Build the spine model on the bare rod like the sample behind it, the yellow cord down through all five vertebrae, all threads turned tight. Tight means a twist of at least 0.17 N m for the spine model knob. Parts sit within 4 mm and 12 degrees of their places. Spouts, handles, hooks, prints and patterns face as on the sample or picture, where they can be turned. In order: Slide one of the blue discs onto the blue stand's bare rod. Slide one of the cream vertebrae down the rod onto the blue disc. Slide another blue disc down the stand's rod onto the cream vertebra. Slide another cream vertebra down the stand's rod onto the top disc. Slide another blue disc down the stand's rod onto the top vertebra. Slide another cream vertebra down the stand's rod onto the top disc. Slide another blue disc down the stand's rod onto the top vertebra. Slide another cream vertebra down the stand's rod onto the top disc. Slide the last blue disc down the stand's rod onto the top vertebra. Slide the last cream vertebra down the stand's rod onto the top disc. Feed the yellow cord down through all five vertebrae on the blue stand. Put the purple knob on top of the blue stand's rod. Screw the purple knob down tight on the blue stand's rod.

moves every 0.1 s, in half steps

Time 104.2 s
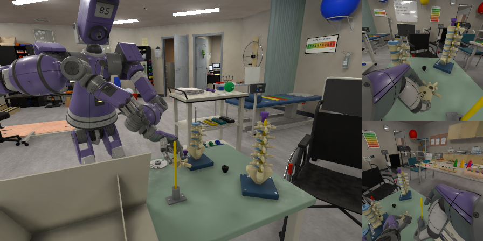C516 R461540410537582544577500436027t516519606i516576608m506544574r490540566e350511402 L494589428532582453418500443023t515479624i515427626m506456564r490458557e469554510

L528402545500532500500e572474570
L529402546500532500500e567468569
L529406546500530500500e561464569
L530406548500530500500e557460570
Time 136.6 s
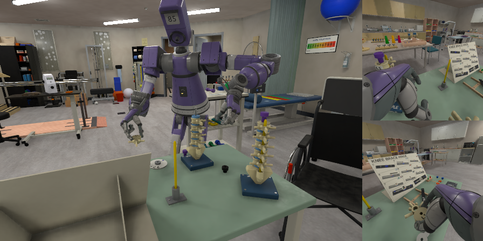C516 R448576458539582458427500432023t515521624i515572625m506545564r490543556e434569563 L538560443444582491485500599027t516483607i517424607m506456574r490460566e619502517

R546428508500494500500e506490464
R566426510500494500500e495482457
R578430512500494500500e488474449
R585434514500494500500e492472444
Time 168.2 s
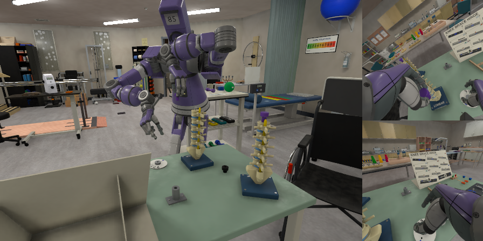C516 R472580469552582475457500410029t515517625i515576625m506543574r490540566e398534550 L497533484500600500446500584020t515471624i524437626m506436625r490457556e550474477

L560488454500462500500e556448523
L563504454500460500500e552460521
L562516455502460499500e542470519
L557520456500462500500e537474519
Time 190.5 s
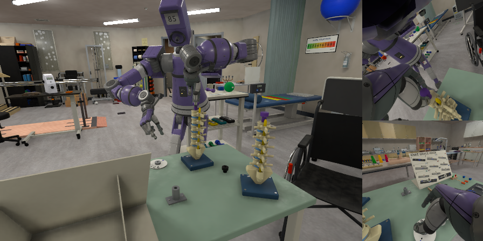C516 R472580468552582475457500410029t515517625i515576625m506543574r490540566e398534550 L516542468499600500476500403020t517471624i523436625m506437625r490457556e573488478

L500500503497594497500e438460489
L500498503497576497500e452456496
L500498503500546497500t498484495
hold
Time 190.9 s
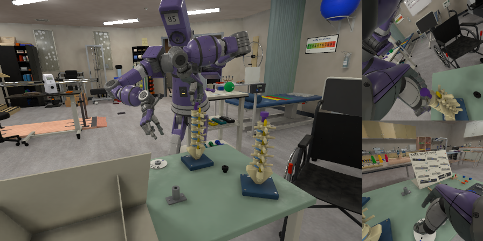C516 R472580469552582476457500410029t515517625i515576625m506543574r490540566e398534550 L516542468499600501437500423019t517471624i523435625m506437625r490457556e564481477

L501498502499504498500
hold
Lt498487496i500506498m500504498
Lt499495499i500502500m500502500
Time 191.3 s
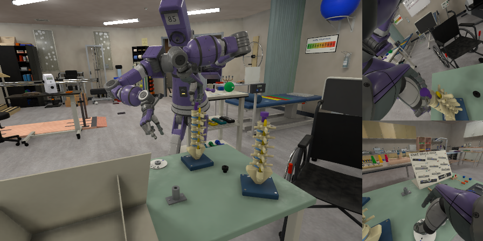C516 R472580468552582475457500410029t515517625i515576625m506543574r490540566e398534550 L516542468499600501436500423020t517471624i524435625m506436625r490457556e564481477

L501500502t500501500i500499500m500499500
Lt500501500i499499500m500499500
Lt500502500i499498500m500498500
Lt500502500i500498500m500498500
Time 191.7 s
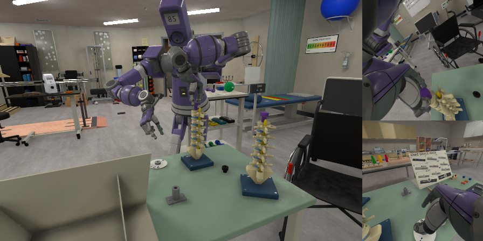C516 R472580469552582475457500410029t515517625i515576625m506543574r490540566e398534550 L516542469499600500436500423024t517473625i523433625m506434626r490457556e564481477

Lt499505500i500495500m500494500r500500501
L500500500i500496500r500502505
Lt498503500r500503506
Lr500502507
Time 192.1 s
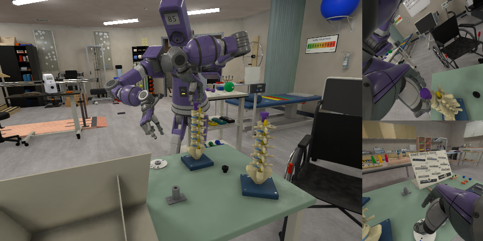C516 R472580469552582475457500410029t515517625i515576625m506543574r490540566e398534550 L516542469500600500436500423033t516477625i523429625m506429626r490460561e564481476

Lr500501505
hold
L500500500500498500500
L500500500500476500500r500500501
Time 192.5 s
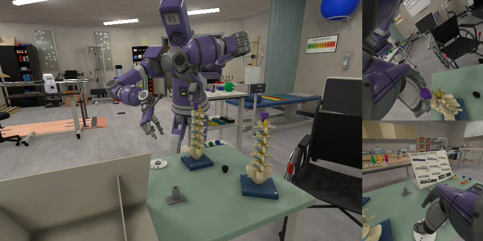C516 R472580469552582475457500410029t515517625i515576625m506543574r490540566e398534550 L516542469500600500437500422034t515478625i523429625m506429626r490460565e564481476

L500500500500448500500e520500504
L502500499500420500500
L502500499500402500500e555500516
L501502502500392500500
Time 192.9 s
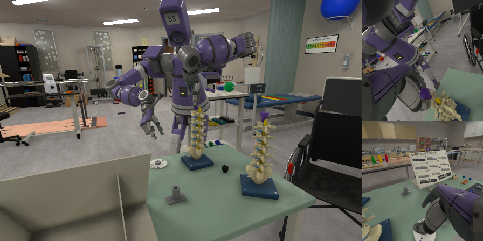C516 R472580469552582476457500410029t515517625i515576625m506543574r490540566e398534550 L516542469500600500492500400034t515478625i523429625m506429626r490460566e571482478

L500500500500390500500
L500498500501388502500e588506538
L502498499500390503500
L501500502498392501500e588502554
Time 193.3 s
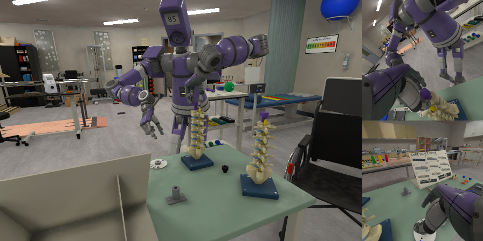C516 R472580469552582475457500410029t515517625i515576625m506543574r490540566e398534550 L517542468500600500567499426034t515478625i523429625m506429626r490460566e588483485

L501500502500390500500
L500498500500392503500
Re500504500 L500500500500396503500e562502557
L500498500498402501500
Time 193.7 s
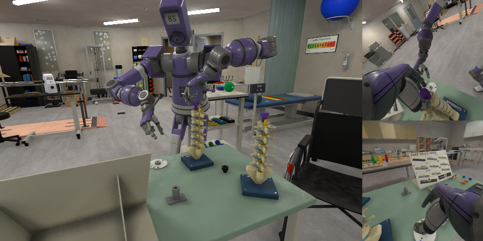C516 R472580469552582476457500410029t515517625i515576625m506543574r490540566e398534550 L517542468500600500600500493034t515478625i523429625m506429626r490460566e603484497

L500500503500408500500
L498500501501412502500e529520525
L498500501501414502500e516530510
L500500500500414500500e503528495
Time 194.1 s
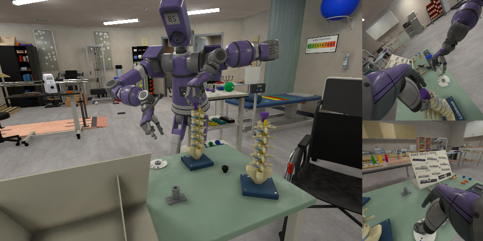C516 R472580469552582476457500410029t515517625i515576625m506543574r490540566e398534550 L517542469500600500586499552034t515478625i523429625m506429626r490460566e609487503

Re499494498 L500500497500410500500e486514480
L499498498498400501500
L499498498498392501500
L499502498500390500500
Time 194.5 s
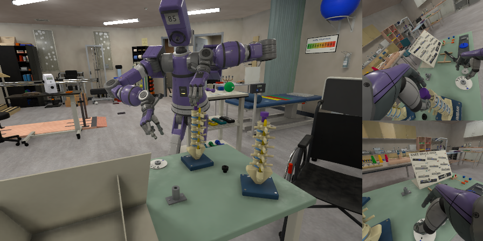C516 R472580469552582476457500410029t515517625i515576625m506543574r490540566e398534550 L517542469499600500530500595034t515478625i523429625m506429626r490460566e602487496

L497500497500390500500e395458426
L499500498500388500500
L500500500500386497500e381460444
L500502500503386497500e381442462
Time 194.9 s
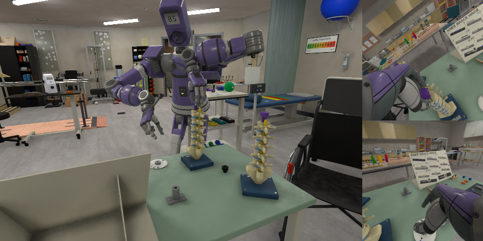C516 R472580469552582475457500410029t515517625i515576625m506543574r490540566e398534550 L516542469499600500453499588034t515478625i523429625m506429626r490460566e581480483

Re500496500 L500500500502396496500e396432483
L500498500500416497500e421444496
L501500502499440498500e448466500
L502498499500472500500
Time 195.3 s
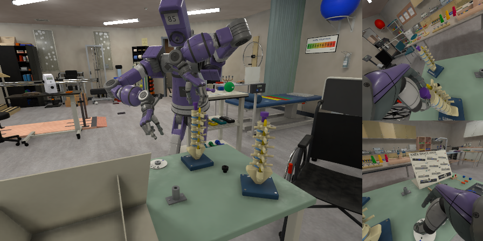C516 R472580469552582475457500410029t515517625i515576625m506543574r490540566e398534550 L516542469500600499414500552034t515478625i523429625m506429626r490460566e564469481

hold
hold
hold
Lt500494500i500506500m500506500
Lt500488500i500511500m500512500
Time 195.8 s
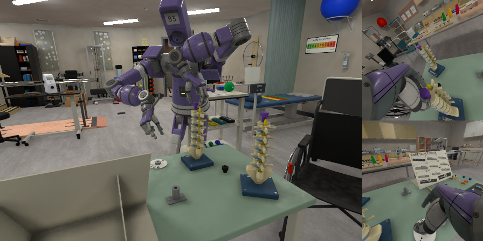C516 R472580469552582475457500410029t515517625i515576625m506543574r490540566e398533550 L517542469500600500414500551031t515477625i523430625m506430626r490460566e564468481

Lt500496499i500501499m500502499
Lt500493498i500503499m500503498r500500498
Lt501487496i499505498m500505497r500500497
Lt501484495i499508498m500507497r500500497
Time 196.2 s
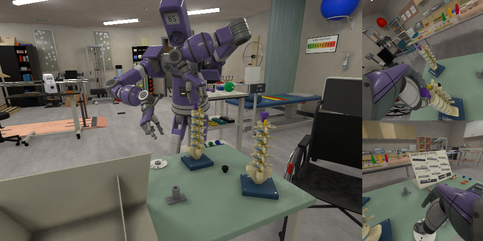C516 R472580469552582475457500410029t515517625i515576625m506543574r490540566e398533550 L517542469500600500414500551021t515471624i524434625m506434625r490460564e564468481

Lr500500497
Lt501485496i499508498m500508497r500500497
Lr500500497
Lr500499497
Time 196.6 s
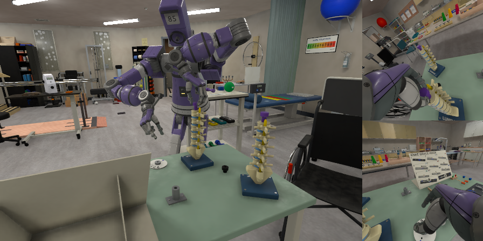C516 R472580469552582475457500410029t515517625i515576625m506543574r490540566e398533550 L517542469500600500414500551020t515470624i524435625m507435625r490460560e564468481

L500500500500514500500
L500500500500540500500m499507498r500499497
L500500500500568500500e543496513
L500500500500592500500
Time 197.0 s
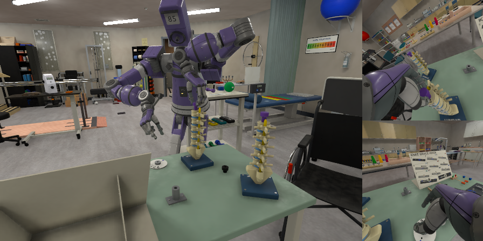C516 R472580469552582476457500410029t515517625i515576625m506543574r490540566e398534550 L517542469500600500437500578020t515470624i523435625m506435625r490459557e568468482

L500500500500604500500r500499499e591510530
L500500500500610500500
L500500500500612500500e622556548
L500500500500612500500
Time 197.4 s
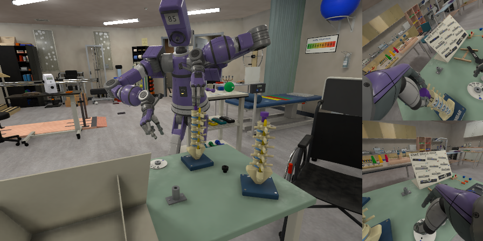C516 R472580469552582475457500410029t515517625i515576625m506543574r490540566e398534550 L517542469500600501511499599020t515470624i523435625m506435625r490458556e590474489

L500500500498608501500
L500500500498602501500
L500500500500598500500
L497500500500594500500e530518532
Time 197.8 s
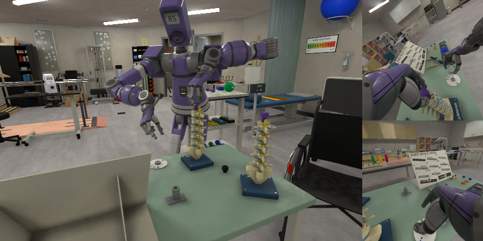C516 R472580469552582475457500410029t515517625i515576625m506543574r490540566e398533550 L517542469501600500573499568020t515470624i523435625m506435625r490458556e607485501

L497498500500590500500
L499498498498588501500e502518496
L497500500498588501500
Re500498500 L497500500500590500500e477520470
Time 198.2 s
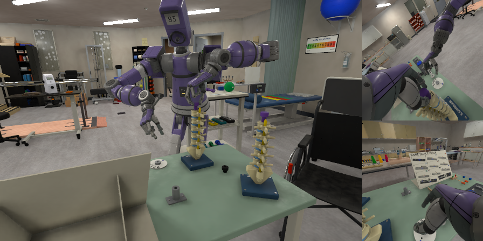C516 R472580469552582475457500410029t515517625i515576625m506543574r490540566e398534550 L517542469500600500599500511020t515471624i523436625m506436625r490458556e608488502

L497500500500598500500
L497500500500608500500
L497500503500612500500
L497500503499612498500e421494438
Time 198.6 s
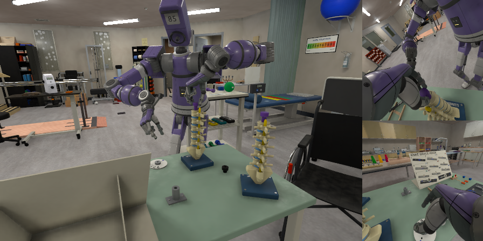C516 R472580469552582475457500410029t515517625i515576625m506543574r490540566e398533550 L517542468499600499580500440020t516471624i523436625m506436625r490458556e598490491

L497500503500614497500
L497500503500614497500
L497500503500614497500e409490454
L497500503500612497500e412480465
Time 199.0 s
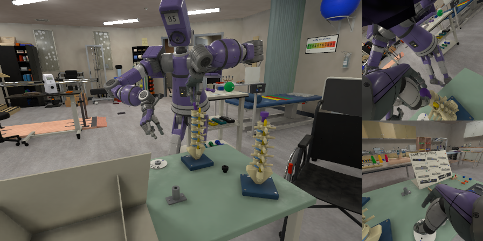C516 R472580468552582475457500410029t515517625i515576625m506543574r490540566e398533549 L517542468499600500513500401020t516471624i523436625m506436625r490458556e581489481

L498498504500614497500t499484495m500505498r500499500
L497498503499610496500e429476482
L497500503497592497500e440458491
L498498504497572497500e456456498
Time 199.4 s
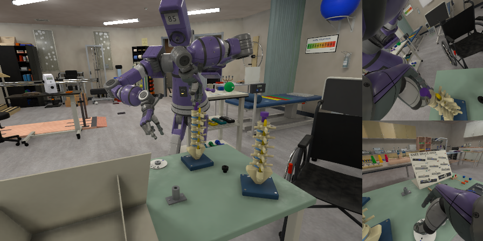C516 R472580468552582475457500410029t515517625i515576625m506543574r490540566e398533550 L517542468499600500446499416020t516470624i524435625m506436625r490457556e566483477

L500498503500540497500
L500498503500516497500
L500498503
hold
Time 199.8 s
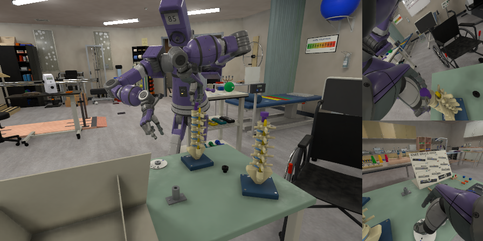C516 R472580468552582475457500410029t515517625i515576625m506543574r490540566e398533550 L517542468499600500436499423020t516470624i524435625m506436625r490457556e564481477

Lt499489497i499506498m500504499
Lt500497500i500502500m500501500
L500500503t500501500i500499500m500499500
Lt500501500i500499500m500499500
Lt500501500i500498500m500498500
Lt499502500i500497500m500497500
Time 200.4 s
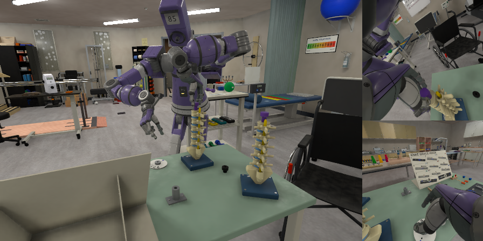C516 R472580469552582475457500410029t515517625i515576625m506543574r490540566e398533550 L516542469499600500436500423024t517473625i524434625m506434625r490457556e564481477

Lt499505500i500495500m500495500r500501502
Lt498506499r500501505
Lt499503500i500498500m500497500r500501505
Lt499501500r500501505
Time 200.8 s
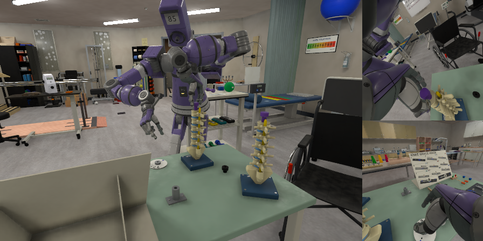C516 R472580469552582475457500410029t515517625i515576625m506543574r490540566e398533550 L516542469500600500436500423034t516478624i524429625m506429625r490458560e563481477

Lr500501505
Lr500501504
L500500500500494500500
L500500500500470500500r500501501
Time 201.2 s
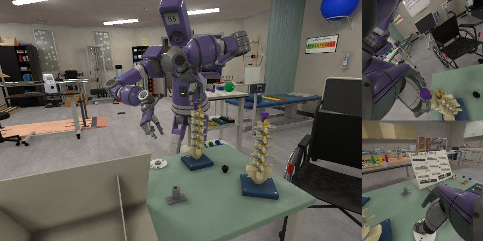C516 R472580469552582475457500410029t515517625i515576625m506543574r490540566e398533550 L516542469500600500437500422034t515478624i524429625m506429625r490459565e564481477

L500500500500444500500e525504505
L502500499500416500500
L502500499500400500500e558504516
L502500499501392502500
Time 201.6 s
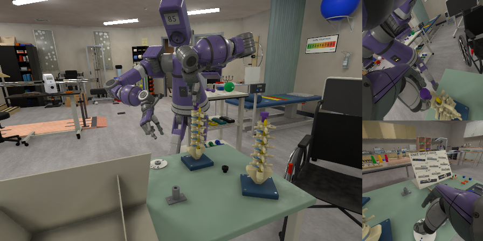C516 R472580469552582475457500410029t515517625i515576625m506543574r490540566e398533550 L517542469500600500486500401034t515478624i524429625m506429625r490460566e571482478

L500500500501388502500e584500534
L501500502500388500500
L500498500500390500500
L500500500498390501500e588506554
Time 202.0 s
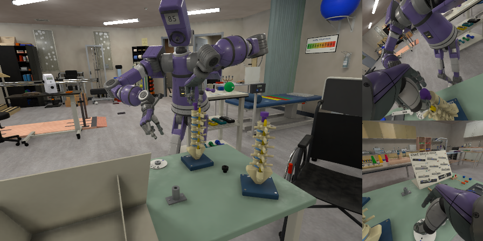C516 R472580469552582475457500410029t515517625i515576625m506543574r490540566e398533550 L517542469501600500562499422034t515478624i524429625m506429625r490460566e589483486

L500500500498390501500
Re498500501 L501500502500392503500e573502561
L501500502500396503500
L498498501500402503500
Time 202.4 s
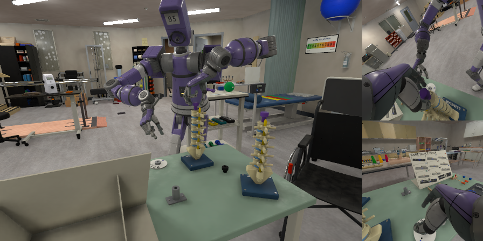C516 R472580469552582476457500410029t515517625i515576625m506543574r490540566e398533550 L517542468501600500599499488034t515478624i524429625m506429625r490460566e604483498

L498498501501412502500
L498500501500416500500e521518519
L498500501500416500500e512528505
Re500500500 L500500500500412500500e500524494
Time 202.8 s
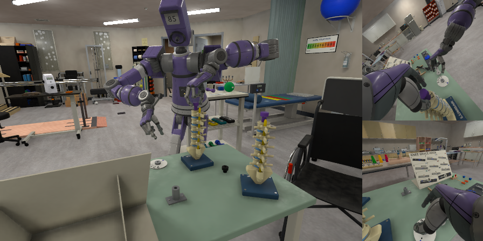C516 R472580469552582476457500410029t515517625i515576625m506543574r490540566e398534550 L516542469501600500588499548034t515478624i524429625m506429625r490460566e609487503

Re498498501 L502500499500408500500e483512477
L500500497498404501500
L497500497498396501500
L497498497500392500500
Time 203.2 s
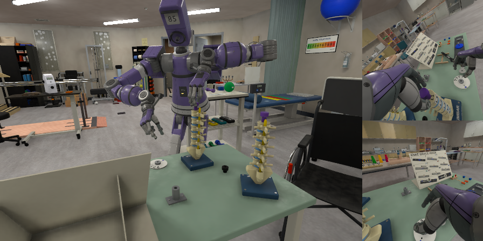C516 R472580469552582475457500410029t515517625i515576625m506543574r490540566e398533549 L517542469500600500537500593034t515478624i524429625m506429625r490460566e602487495

L499500498500390500500e394456428
L500500500500386500500e382452435
L500500500502386499500e382454448
Re500496500 L500500500502388499500e383442468
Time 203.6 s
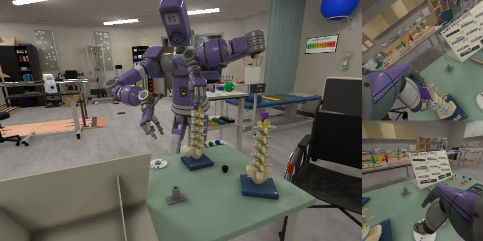C516 R472580468552582475457500410029t515517625i515576625m506543574r490540566e398533549 L516542469498600500460499592034t515478624i524429625m506429625r490460566e580478483

L500502500502400496500e398438485
L502498499500418497500e425452495
L500500500502446499500
L500500500500474500500
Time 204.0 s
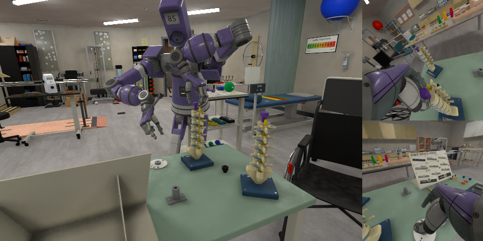C516 R471580469552582475457500410029t515517625i515576625m506543574r490540566e398533549 L516542469500600500416500554034t515478624i524429625m506429625r490460566e565469480

hold
hold
L500498500t500499500
Lt500493500i500506500m500506500
Lt500488500i500511500m500512500
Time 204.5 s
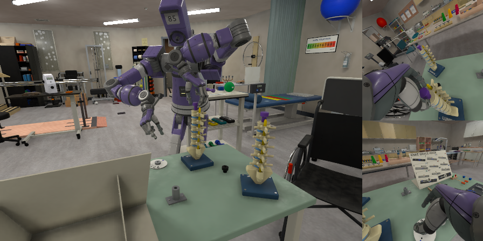C516 R472580469552582475457500410029t515517625i515576625m506543574r490540566e398533549 L516542469500600500414500551031t515476625i524430625m506430625r490460566e564469480

Lt500498500i500501500m500501500
Lt500495498i499501499m500501498r500500499
Lt501489496i499503498m500504497r500500497
Lt501484495i499507498m500507497
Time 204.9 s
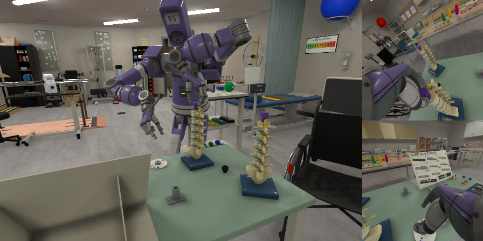C516 R472580469552582475457500410029t515517625i515576625m506543574r490540566e398533549 L516542469500600500414500551021t515470624i524434625m506434625r490460565e564469480

Lt501487496i499507498m500507498r500500497
Lt501487496i499508498m500507498r500500497
Lm500507498
Lt501486496r500500497
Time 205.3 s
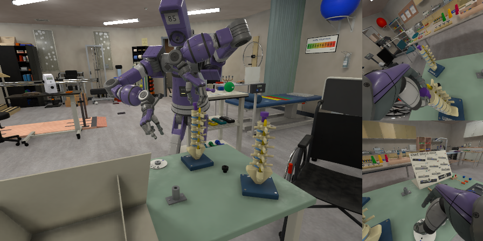C516 R472580469552582475457500410029t515517625i515576625m506543574r490540566e398533549 L516542469500600500414500551020t515469624i524435625m506435625r490460561e564469480

L500500500500516500500
L500500500500542500500r500499497
L502500499500570500500
L502500499500594500500e570498524
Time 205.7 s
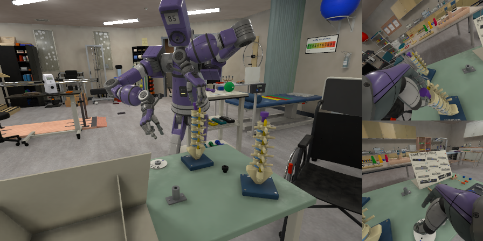C516 R472580469552582475457500410029t515517625i515576625m506543574r490540566e398533549 L517542469500600500438500578020t515470624i524435625m506435625r490459557e569470481

L500500500500606500500r500499499
L500500500500612500500
L500500500500612500500
L500500500500610500500r500499499
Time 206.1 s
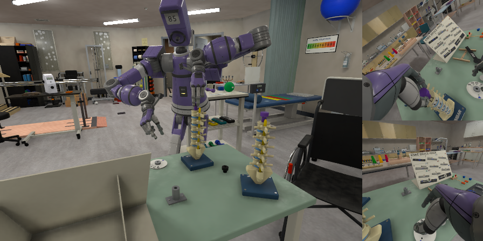C516 R472580469552582475457500410029t515517625i515576625m506543574r490540566e398533549 L517542469500600500513499599019t515470624i524435625m506435625r490458557e591474490

L499500498498608501500
L499500498498602501500
L500500500500598500500
L497500500500592500500
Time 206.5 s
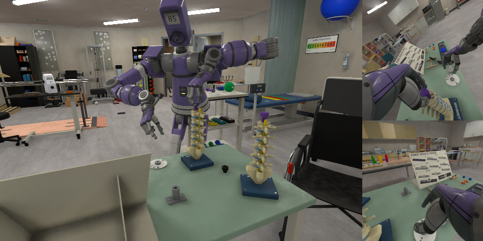C516 R472580469552582475457500410029t515517625i515576625m506543574r490540566e398533549 L517542469501600500575499566019t515470624i524436625m506435625r490457556e607485501

L497500500500586500500
L497498500498586501500e500514494
Re500502500 L497500500500588500500e487520482
L497500500500594500500e477522470
